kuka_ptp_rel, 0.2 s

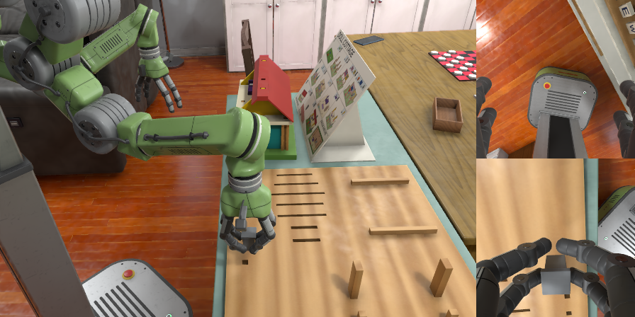R joints 71 -48 82 71 132 132 -69, 181 -486 95, 0 -1 -100, -64 77 0, 4, tips 19 -11 144, 18 9 142, -18 18 145, -18 -18 146. L joints -13 -36 74 75 118 150 -129, 400 124 128, 0 0 -100, 17 -98 0, 126, tips 18 74 147, 18 -74 147, -18 -74 147, -18 74 147. Torso joints 701. Base. Camera -201 -877 679, 56 60 -57, 71 -70 -4

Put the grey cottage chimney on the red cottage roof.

R: PTP_REL {A1 -5.46, A2 5.44, A3 5.75, A4 -6.86, A5 -5.79, A6 8.10, A7 -0.33}
R: GRIP(12.7)
R: SET_thumb({thumb_x 0.0, thumb_y 4.7, thumb_z -1.1})
R: SET_index({index_x 0.0, index_y -6.2, index_z -1.1})
R: SET_middle({middle_x 0.0, middle_y -5.3, middle_z -1.5})
R: SET_ring({ring_x 0.0, ring_y 5.3, ring_z -1.5})
L: PTP_REL {A1 -0.02, A2 0.05, A3 0.01, A4 -0.06, A5 -0.01, A6 0.01, A7 0.01}
